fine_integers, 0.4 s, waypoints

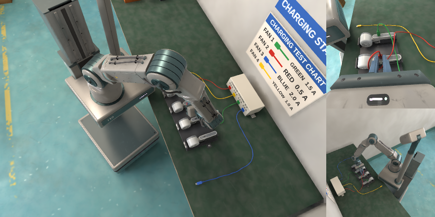R 350 295 80, -69 26 -67, 36 93 -1, 11. Base. Camera 592 -161 991, -30 32 -90, 65 76 6
35018,29487,8036,-4350,-22720,-1747,1111,0,0,0

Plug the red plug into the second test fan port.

35038,29508,7038,-4355,-22726,-1738,10,13,0,-3
